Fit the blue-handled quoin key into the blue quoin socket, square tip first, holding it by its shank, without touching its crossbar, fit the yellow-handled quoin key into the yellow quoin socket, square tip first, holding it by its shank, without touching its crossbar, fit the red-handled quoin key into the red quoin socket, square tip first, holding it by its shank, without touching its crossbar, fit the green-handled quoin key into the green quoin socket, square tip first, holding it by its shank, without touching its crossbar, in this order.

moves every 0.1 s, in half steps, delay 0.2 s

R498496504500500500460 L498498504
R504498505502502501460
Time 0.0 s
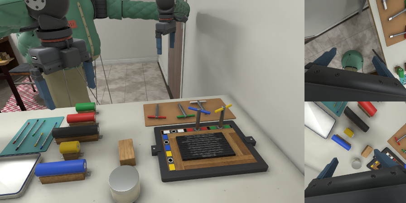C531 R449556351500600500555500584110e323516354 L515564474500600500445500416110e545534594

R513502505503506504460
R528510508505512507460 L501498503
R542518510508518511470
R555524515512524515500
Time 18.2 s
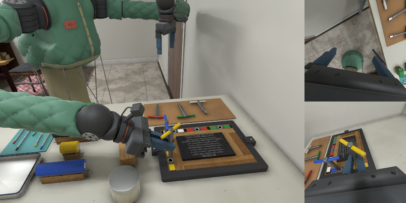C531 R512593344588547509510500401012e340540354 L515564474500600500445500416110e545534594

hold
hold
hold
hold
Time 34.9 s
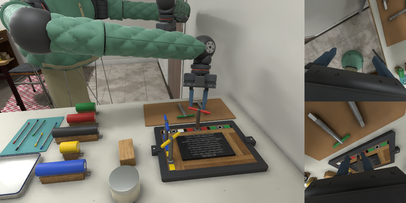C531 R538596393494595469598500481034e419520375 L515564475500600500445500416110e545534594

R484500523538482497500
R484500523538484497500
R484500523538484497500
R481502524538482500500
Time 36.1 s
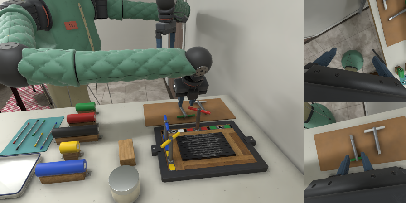C531 R530598405494591541599500516034e407539369 L515564474500600500445500416110e545534594

hold
hold
hold
hold
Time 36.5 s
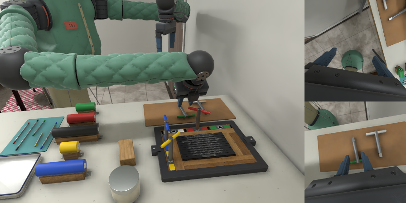C531 R529598406492589545598500518034e407540369 L515564474500600500445500416110e545534594

hold
R498496504
R500496504
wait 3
R496510507
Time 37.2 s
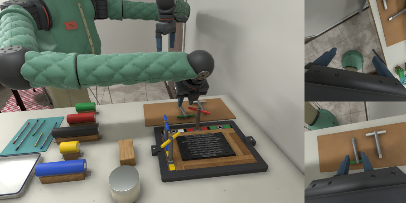C531 R529598406492589544598500518034e407540369 L515564474500600500445500416110e545534594

R494526515
R493542523
R494544524
R495538522
R497522514
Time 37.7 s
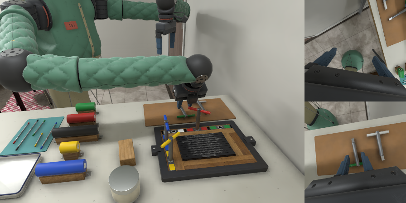C531 R529604409492589544598500519034e407544370 L515564474500600500445500416110e545534594

R497508505
hold
hold
hold
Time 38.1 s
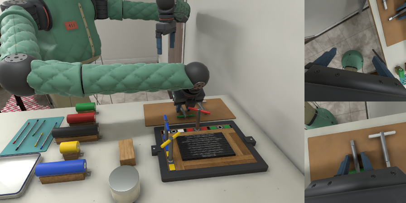C531 R528609411492589544598500518034e407545370 L515564474500600500445500416110e545534594

R499496502499500502466
hold
hold
hold
hold
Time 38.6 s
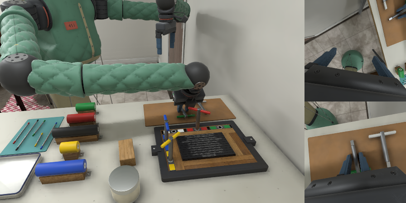C531 R529609412491589544598501519013e408545371 L515564474500600500445500416110e545534594

hold
R497494501
R497486501
R498478499496500498500
R499472497490498497500
R503470495482496495500
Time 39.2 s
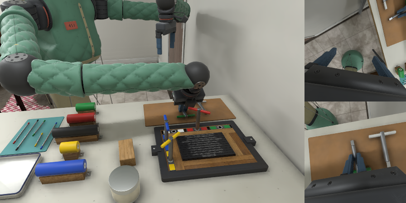C531 R528608411491589544598501518012e407544370 L515564474500600500445500416110e545534594

R505470491476494494500e526464507
R508470488471492494500
R510468485468492492500
R513468480464490491500
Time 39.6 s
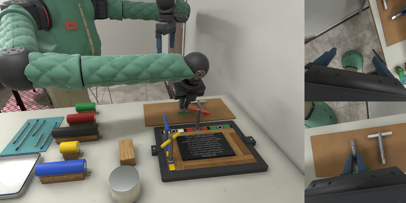C531 R529603410493594534598500521012e408539370 L515564474500600500445500416110e545534594

R514468478463490490500
R517466475463490490500
R521466473465490489500
R525468470465490489500
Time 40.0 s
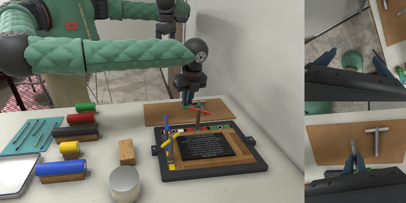C531 R532597405498600507596500528012e411527370 L515564474500600500445500416110e545534594

R527470469465492489500
R530470468464492486500
R531472466464490486500
R532474465464490486500
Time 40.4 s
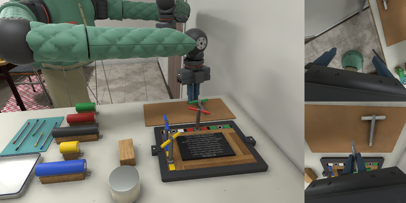C531 R537592400505599486594500534012e413522371 L515564474500600500445500416110e545535594

R534476466465490484500
R534482466465490484500
R533486467465490484500
R529492470466492483500
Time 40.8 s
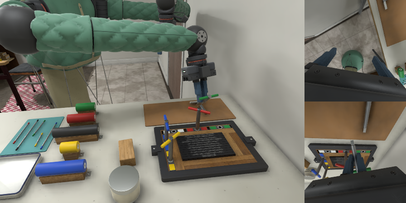C531 R545587392518590460591500541012e417515374 L515564475500600500445500416110e545534594

R526496471466492483500
R524498474466490483500
R524500476466490483500
R521504481469490482500
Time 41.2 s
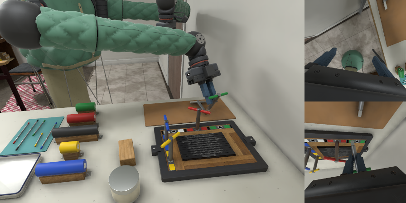C531 R552586385530575442589500546012e419514375 L515564475500600500445500416110e545534594

R517508484470490480500
R514510487473492482500
R510510489478494486500
R505512494483494489500
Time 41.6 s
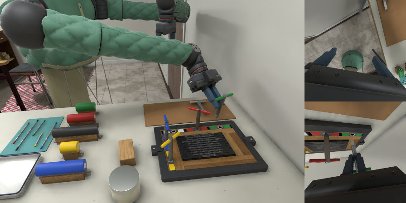C531 R556587382542559431586500552012e420515376 L515564475500600500445500416110e545534594

R500516496488496492500
R498512499
hold
hold
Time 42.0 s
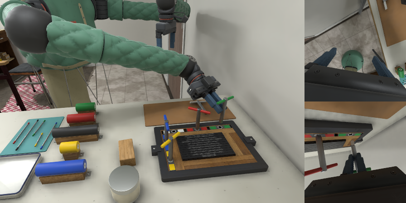C531 R558591380549546426583500555012e421518376 L515564475500600500445500416110e545534594

hold
R498496499
hold
R497502501498502499500
R496506503498504499500
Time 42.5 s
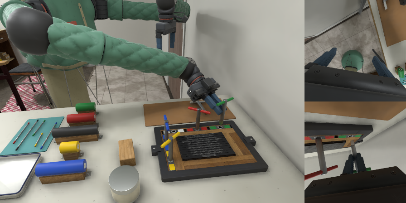C531 R558591380549546426583500555012e421518377 L515564475500600500445500416110e545534594

R497508501498504499500
R497506501500504500500
R497508501
R497508501500500500500
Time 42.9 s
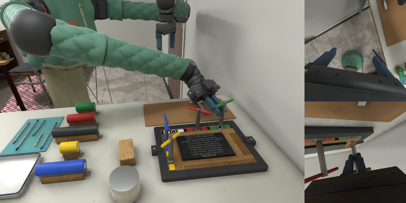C531 R558593380547545424585500553012e423520377 L515564475500600500445500416110e545535594

R496508500498496499500
R496506500498492499500
R497506501500494500500
R497508501500500500500
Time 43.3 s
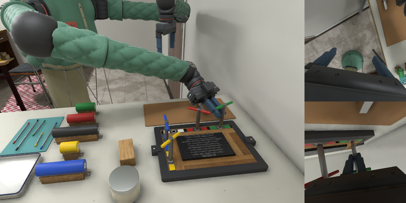C531 R558596380549544425584500555012e422521377 L515564475500600500445500416110e545534594

R497508501500504500500
R497508501
R497504501
hold
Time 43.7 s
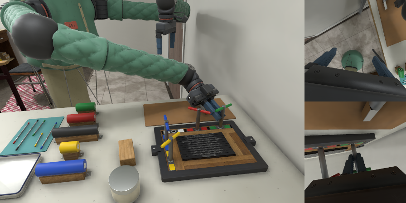C531 R558598380548545425584500554012e423522378 L515564475500600500445500416110e545535594

hold
hold
R497496501500500500500
hold
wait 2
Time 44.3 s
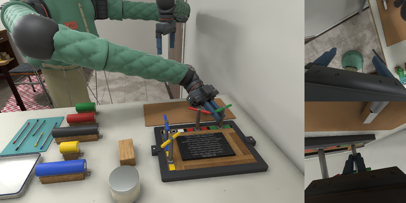C531 R558598380548544424584500554012e423522378 L515564475500600500445500416110e545535594

hold
R498498499500500500522
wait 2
R497496501
hold
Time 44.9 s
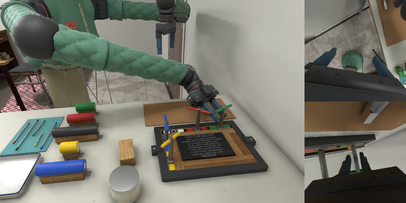C531 R558598380548544424584500554034e423522378 L515564475500600500445500416110e545534594

hold
R493494505
R487490516502500501500
R480478530
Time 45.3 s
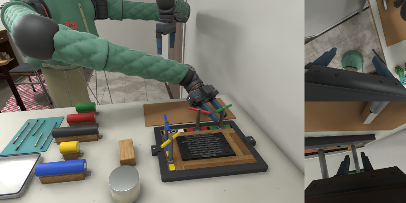C531 R558598380548544424584500554034e423522378 L515564475500600500445500416110e545535594

R471460543
R464440553
R461420559
R464414553
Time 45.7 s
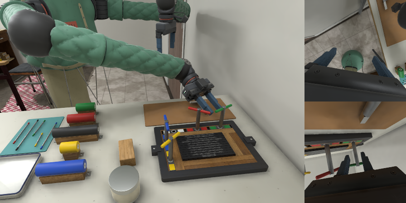C531 R552591389548545425584500554034e421518376 L515564475500600500445500416110e545534594

R470422545
R476436533
R484456523
R489474512
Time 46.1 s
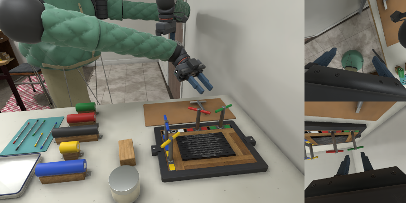C531 R547577397548545425584500554034e419511375 L515564475500600500445500416110e545535594

hold
hold
R497496501
hold
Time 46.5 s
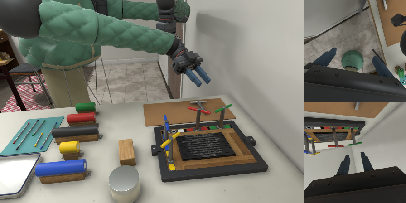C531 R545573400548545425584500554034e418507375 L515564475500600500445500416110e545535594

hold
hold
hold
hold
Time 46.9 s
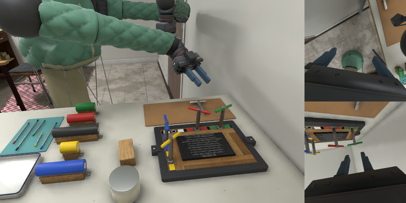C531 R545573400548545425584500554034e418507375 L515564475500600500445500416110e545535594

hold
hold
hold
hold
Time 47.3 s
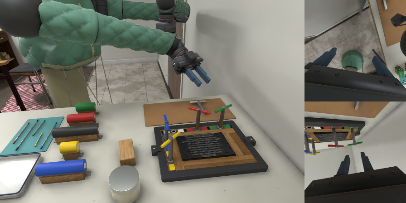C531 R545573400548545425584500554034e418507375 L515564475500600500445500416110e545535594

done
